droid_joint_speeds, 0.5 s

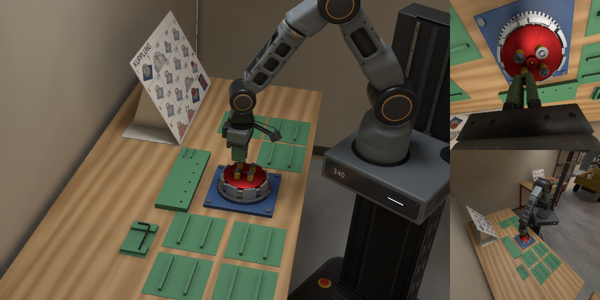R joints 48 28 120 0 32 -164, 317 -286 108, -1 0 -100, 90 45 -1, 9. Torso joints 591. Base. Camera 1421 600 1088, -63 -54 -56, -67 74 4

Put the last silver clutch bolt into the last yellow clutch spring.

[0.00, 0.05, 0.00, 0.00, -0.06, 0.00, 0.93, 0.000, 0.000, 0.000, 0.000]
